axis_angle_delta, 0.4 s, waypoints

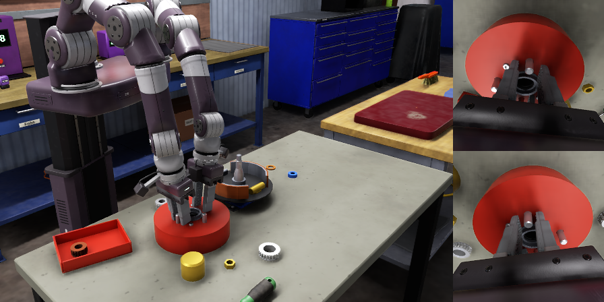R 379 -228 70, 5 15 -99, -94 34 1, 25. L 405 -155 73, -5 -14 -99, 94 -34 0, 32. Base. Camera 870 -1057 668, -36 84 -40, 92 39 -1

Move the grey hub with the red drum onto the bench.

right position: 0.1 0.0 -0.2; rotation: 0.95 0.19 0.24 0.2; gripper: 2.5
left position: 0.4 1.3 4.1; rotation: 0.05 0.12 0.99 2.1
base: 0.0 0.0 0.0
